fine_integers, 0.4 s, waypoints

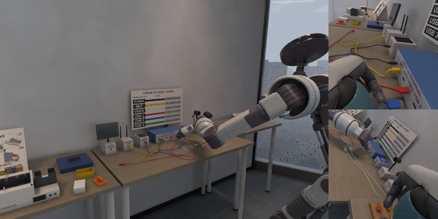R 593 -492 1087, 16 11 -98, 60 78 18, 9, tips 24 37 133, 26 80 135, 8 54 93. L 906 275 843, 64 11 -76, 16 -99 -1, 0, tips 24 -46 134, 28 -65 136, 9 -56 78. Base. Camera -479 1378 1425, 81 -55 -18, -56 -83 0
59309,-49233,108673,9722,28586,2336,944,2427,3728,13283,2598,7982,13506,849,5443,9296,90592,27515,84297,-28858,-2266,-10563,0,2380,-4567,13353,2769,-6472,13615,892,-5606,7788,0,0,0

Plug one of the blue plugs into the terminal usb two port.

59308,-49225,108674,9721,28585,2340,930,2426,3698,13324,2627,7983,13474,848,5449,9312,91189,26963,84481,-29537,-1769,-11900,58,2481,-4967,13153,2870,-5931,13302,892,-5513,8185,3,19,1
